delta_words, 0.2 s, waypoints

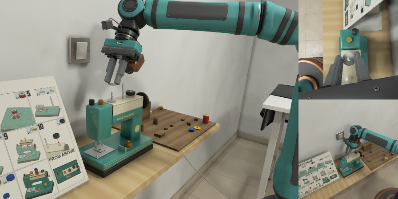R -97 148 731, -20 88 -43, -91 0 42, 23. Base. Camera 405, 2 27 96, 100 -7 0

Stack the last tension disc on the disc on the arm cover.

R right 1 down 19 tipaway 0 close 10 B500500500
